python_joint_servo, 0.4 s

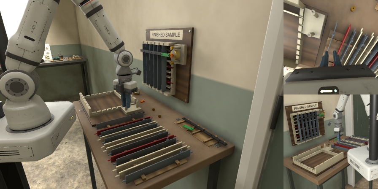R joints -22 21 129 1 30 -29, 426 151 89, -1 1 -100, 76 -64 -1, 15. Torso joints 518. Base. Camera 493 -622 423, 1 94 -34, 100 -2 -3
arm.servo_j([-0.387, 0.373, 2.253, 0.020, 0.518, -0.501])
arm.gripper.move(0.015)
torso.move(0.518)
base.move(0.000, 0.000, 0.000)

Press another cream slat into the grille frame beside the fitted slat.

arm.servo_j([-0.202, 0.368, 2.280, 0.011, 0.492, -0.369])
